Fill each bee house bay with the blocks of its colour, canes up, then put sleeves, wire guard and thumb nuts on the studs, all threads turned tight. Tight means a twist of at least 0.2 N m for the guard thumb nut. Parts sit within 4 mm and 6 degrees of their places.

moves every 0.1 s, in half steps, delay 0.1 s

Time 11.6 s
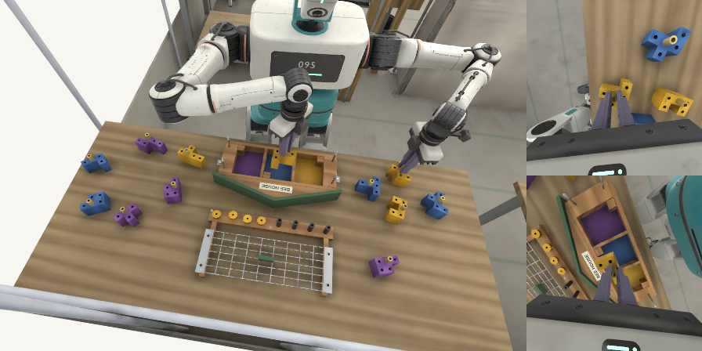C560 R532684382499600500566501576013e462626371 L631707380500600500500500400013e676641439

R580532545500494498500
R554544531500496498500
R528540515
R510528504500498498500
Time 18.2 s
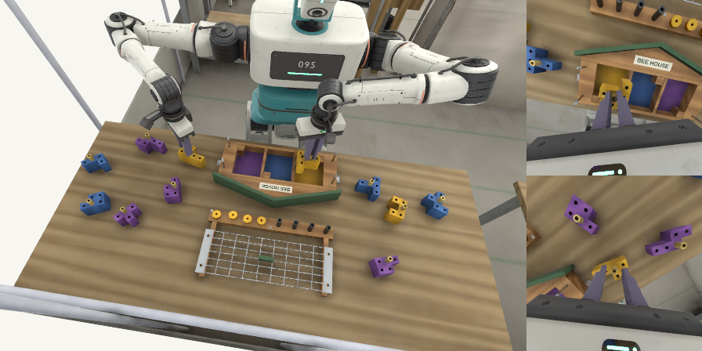C560 R443703392500600500440500580030e401635454 L547692379499600500402499479013e620606374

R500520500 L502520502
R500510500 L500518500
L500514498
R500500500 L500508500
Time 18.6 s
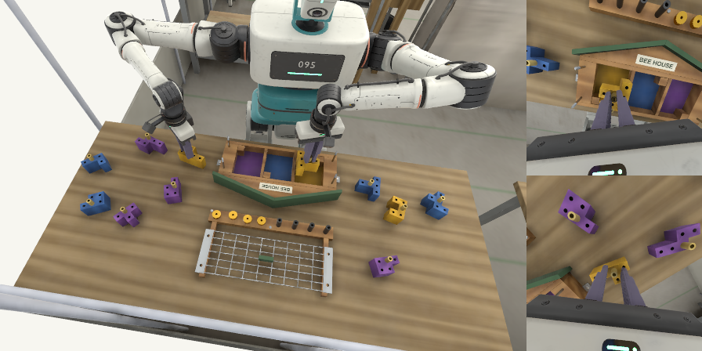C560 R443707392500600500440500580030e401635454 L547696379499600500402499480013e619608373

hold
hold
hold
R500500500500500500470 L500510498
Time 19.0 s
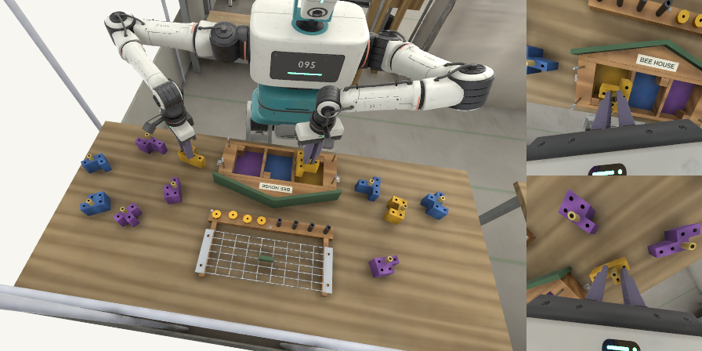C560 R443707392500600500440500580030e401635454 L547697380499600500402499480013e619608373

L500522500
L500526500
L500524500
L498520500
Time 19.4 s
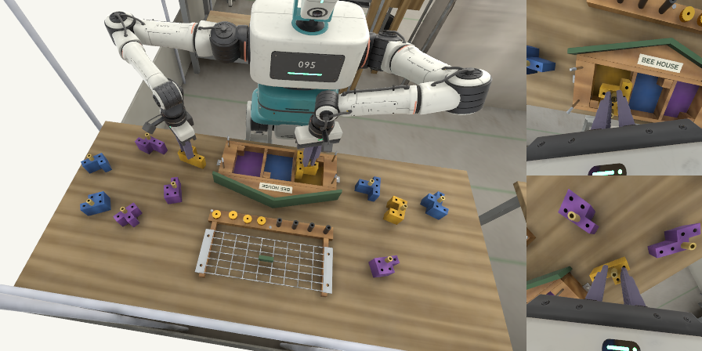C560 R443707392500600500440500580013e401635454 L547702379499600500402499479013e618611371

L496514501
L498510500
L500506500
hold
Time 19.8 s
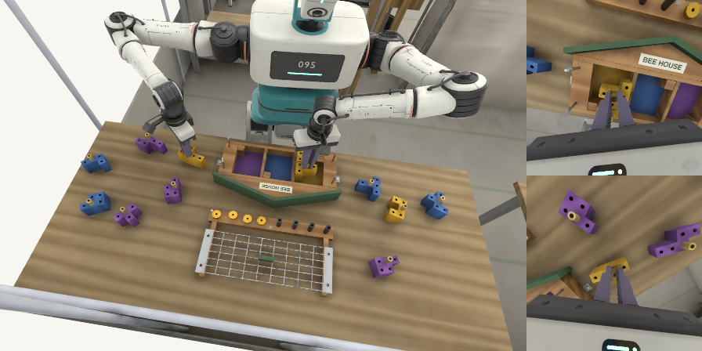C560 R443707392500600500440500580013e401635454 L546704379500600500402499480013e617612371

hold
L500502500500500500510
L500502500500500500508
hold
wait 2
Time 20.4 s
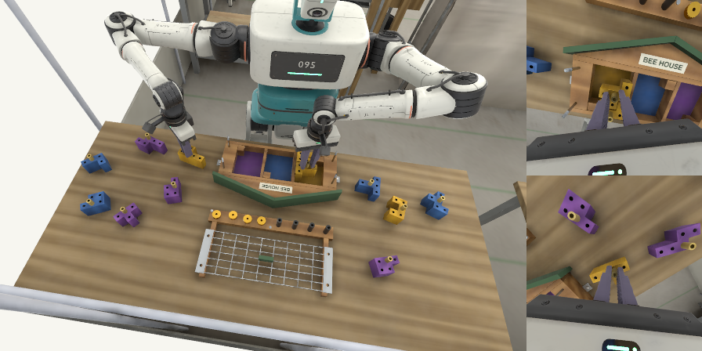C560 R443707392500600500440500580013e401635454 L546704379500600500402500480021e617612371

hold
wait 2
R500486500 L500484500
R500466500 L500464500
R502438498 L509440497500502500500e517466519
